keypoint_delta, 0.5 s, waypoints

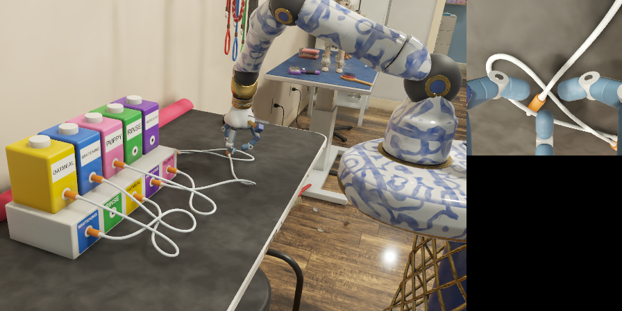R 43 538 1273, -4 99 11, -99 -3 -14, 30, tips 0 -23 133, 20 11 133, -20 12 133. Base. Camera 582, 3 40 92, 100 -7 0

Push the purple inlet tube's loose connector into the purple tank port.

R484525486505500501496500500t500500500i500500500m500500500 B500500500
